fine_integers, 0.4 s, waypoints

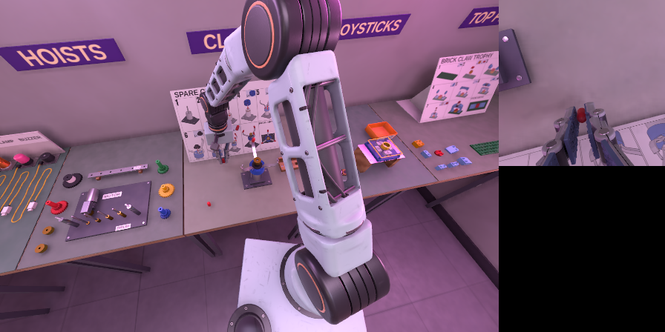R 432 303 905, -2 2 -100, -31 95 3, 12. Camera -9 143 1519, 56 6 -83, 11 -99 0
43202,30321,90527,4971,-30807,-362,1162

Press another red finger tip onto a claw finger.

38403,23336,102015,4661,-29034,-3268,0
